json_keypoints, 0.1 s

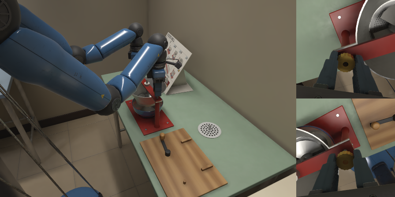R 565 -28 226, 0 0 -100, -46 -89 0, 29. L 620 216 207, 1 0 -100, -68 -74 0, 29. Base. Camera 108 -618 721, 46 67 -58, 82 -58 -2
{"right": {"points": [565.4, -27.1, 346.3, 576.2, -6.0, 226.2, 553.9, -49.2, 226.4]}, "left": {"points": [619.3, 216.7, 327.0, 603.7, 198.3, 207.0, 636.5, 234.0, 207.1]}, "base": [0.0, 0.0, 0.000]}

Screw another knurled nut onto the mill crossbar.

{"right": {"points": [566.5, -27.4, 340.9, 570.8, -19.0, 220.9, 561.7, -36.8, 221.0]}, "left": {"points": [619.6, 216.6, 324.7, 613.6, 208.9, 204.6, 627.1, 223.6, 204.7]}, "base": [0.1, 0.0, 0.000]}
